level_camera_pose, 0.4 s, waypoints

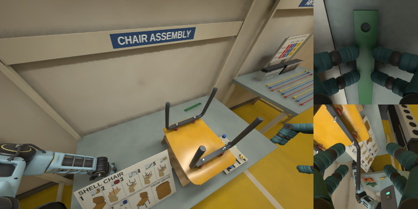R 359 285 109, -45 89 -3, 7 0 -100, 55, tips 18 -36 131, 19 36 131, -19 36 131, -19 -36 131. L -285 809 163, 0 100 -1, -38 0 92, 13, tips 19 14 107, 19 -15 107, -19 -15 107, -19 15 107. Base. Camera 1504, 0 69 72, 100 0 0
R590571277455589497507500400055t500500500i500500500m500500500r500500500 L429702291500600499462500592013t500500500i500500500m500500500r500500500 B500500500

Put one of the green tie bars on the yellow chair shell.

R590571277455589497507500400056 L428697291500600500462500592000t500489492i500517487m500517487r500484487
